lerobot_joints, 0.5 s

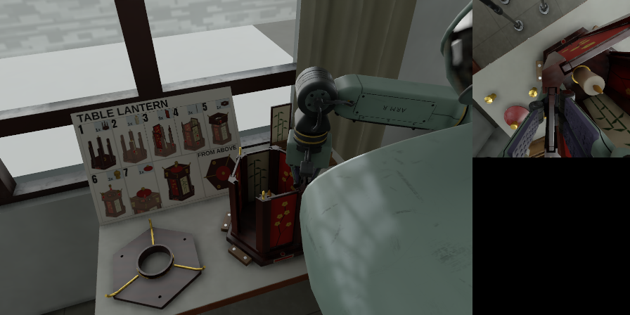R joints 73 104 -62 136 -60 98 -82, 516 -2 149, 0 0 -100, 49 87 0, 4. Torso joints 604. Base. Camera 62 263 653, 76 -19 -62, -28 -96 -4
{"j1.pos": 72.9, "j2.pos": 104.3, "j3.pos": -62.3, "j4.pos": 135.7, "j5.pos": -60.1, "j6.pos": 97.8, "j7.pos": -82.0, "grip.pos": 3, "t1.pos": 604.0, "forward.pos": 0.0, "left.pos": 0.0, "turn_left.pos": 0.0}

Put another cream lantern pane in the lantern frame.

{"j1.pos": 72.9, "j2.pos": 104.3, "j3.pos": -62.3, "j4.pos": 135.8, "j5.pos": -60.1, "j6.pos": 97.7, "j7.pos": -82.0, "grip.pos": 17, "t1.pos": 603.6, "forward.pos": 0.0, "left.pos": 0.0, "turn_left.pos": 0.0}
